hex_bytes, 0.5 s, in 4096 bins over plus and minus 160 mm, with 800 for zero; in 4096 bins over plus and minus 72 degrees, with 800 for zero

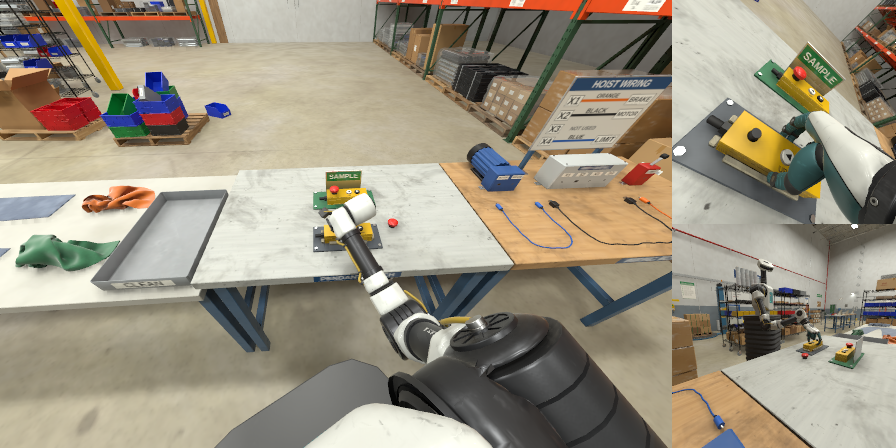R 45 601 570, -1 100 2, -7 -2 100, 51, tips 16 12 124, 24 78 125, 6 78 125, -10 43 56, -22 41 51. Base. Head -30 45. Camera 649, 0 71 70, 100 0 0

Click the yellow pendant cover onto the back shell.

7FD80080B8047FB7FF9F3800800800800800800800800800800800800800800800800800800800800
